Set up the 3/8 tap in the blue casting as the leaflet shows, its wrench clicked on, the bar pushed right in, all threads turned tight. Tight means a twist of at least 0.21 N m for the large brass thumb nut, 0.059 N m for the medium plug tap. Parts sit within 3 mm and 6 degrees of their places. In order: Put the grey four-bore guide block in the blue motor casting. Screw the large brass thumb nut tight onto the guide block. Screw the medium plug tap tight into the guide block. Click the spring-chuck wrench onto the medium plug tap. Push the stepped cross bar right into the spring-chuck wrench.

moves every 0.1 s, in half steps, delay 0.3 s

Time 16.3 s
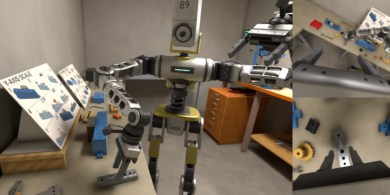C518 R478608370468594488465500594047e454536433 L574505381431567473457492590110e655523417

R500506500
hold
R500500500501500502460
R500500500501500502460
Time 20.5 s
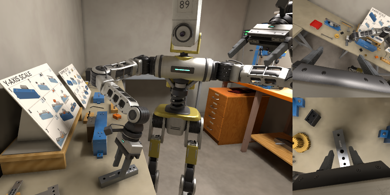C518 R479610374471594482448500585048e450537436 L574505381431567473457492590110e655523417

hold
R500500500500500500460
R500500500500500500460
R502500499500500500463
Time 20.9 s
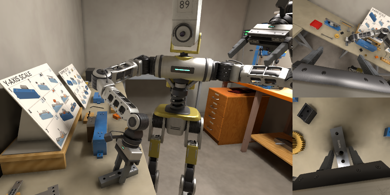C518 R479615374471594482448500585048e450539436 L574505381431567473457492590110e655523417

hold
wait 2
R500468500e498474497
R501434502e488462504
R501406504e485456507
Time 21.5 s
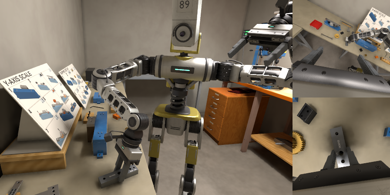C518 R478615374471594482448500585034e450539436 L574505381431567473457492590110e655523417

R504392515e480446510
R505380524
R506374534501498502500
R507380535
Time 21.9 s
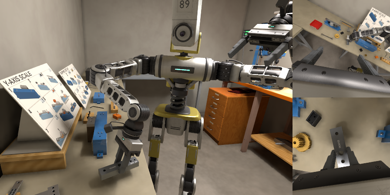C518 R479604375471594482448500585034e448533437 L574505381431567473457492590110e655523418

R506394534498498501500
R505418526498498501500
R503440518
R502466509
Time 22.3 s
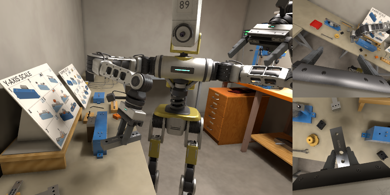C518 R480578381471594483447499585034e444521441 L574505381431567473457492590110e655523417

hold
hold
hold
B500500498
